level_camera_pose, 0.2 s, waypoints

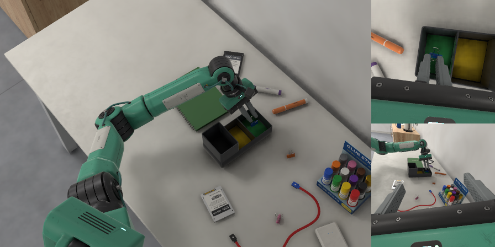R 260 1389 445, -28 16 95, 88 -35 32, 110. L 64 1705 1038, 42 87 -26, -79 20 -58, 11. Camera 1760, -7 86 51, 100 9 0
R565847361472516595588465532110 L516926509542587474421520442011

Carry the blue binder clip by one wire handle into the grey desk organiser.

L516926510542587474422520441025
